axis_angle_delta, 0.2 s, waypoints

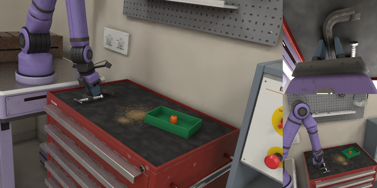R 572 49 979, 1 37 -93, 100 0 1, 27. Camera 1556 -623 1418, -67 66 -34, 67 73 11

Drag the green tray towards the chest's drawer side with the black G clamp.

position: 0.0 0.0 1.0; rotation: -0.10 -0.17 -0.98 0.4; gripper: 0.0
